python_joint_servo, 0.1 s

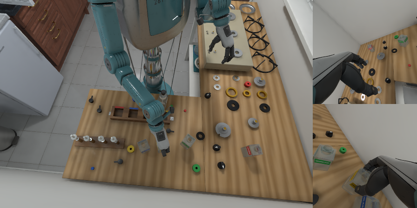R joints 23 14 -6 69 0 -56 27, 546 -341 135, 0 0 -100, 93 -36 0, 46, tips 15 16 124, 24 77 125, 6 77 125. L joints 20 6 -32 128 -5 -109 31, 397 101 334, 0 0 -100, -100 0 0, 74, tips 15 -2 125, 24 -91 126, 6 -91 125. Torso joints 535. Base. Camera 638 -453 893, -34 26 -90, 60 80 1
right.servo_j([0.408, 0.252, -0.113, 1.201, 0.001, -0.982, 0.466])
right.gripper.move(0.046)
right.move_thumb(0.015, 0.016, 0.124)
right.move_index(0.024, 0.077, 0.125)
right.move_middle(0.006, 0.077, 0.125)
left.servo_j([0.342, 0.107, -0.560, 2.233, -0.086, -1.905, 0.535])
left.gripper.move(0.074)
left.move_thumb(0.015, -0.002, 0.125)
left.move_index(0.024, -0.091, 0.126)
left.move_middle(0.006, -0.091, 0.125)
torso.move(0.535)
base.move(0.000, 0.000, 0.000)

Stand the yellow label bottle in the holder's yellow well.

right.servo_j([0.318, 0.331, -0.136, 1.457, 0.187, -1.093, 0.285])
right.gripper.move(0.032)
right.move_thumb(0.017, 0.042, 0.118)
right.move_index(0.022, 0.063, 0.123)
right.move_middle(0.006, 0.063, 0.121)
left.move_middle(0.007, -0.091, 0.125)
